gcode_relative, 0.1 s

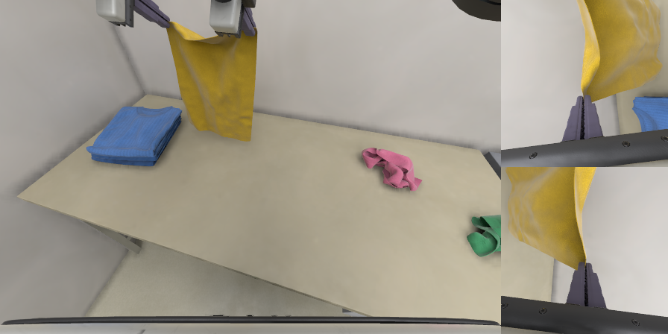R 704 2 1241, 78 -24 -57, 55 -17 82, 2. L 777 240 1241, 78 -24 -57, -55 17 -82, 3. Base. Head 0 50. Camera 147 0 1369, 64 0 -77, 0 -100 0

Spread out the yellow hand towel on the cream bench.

T1 G91 G1 X-4.0 Y0.0 Z-12.5 A0.3 B0.5 C0.3 S0.0
T2 G91 G1 X-3.8 Y3.6 Z-12.7 A0.1 B0.5 C0.3 S0.0
